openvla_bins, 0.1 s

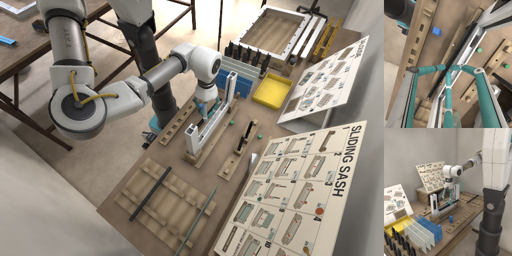R 63 -51 807, 7 51 86, 79 49 -35, 12, tips 0 -14 200, 9 7 199, -9 7 199. Base. Camera 1590, -7 -50 -86

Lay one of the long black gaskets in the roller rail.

130 129 127 128 128 128 1 128 128 128 128 128 128 128 128 128 128 128 128
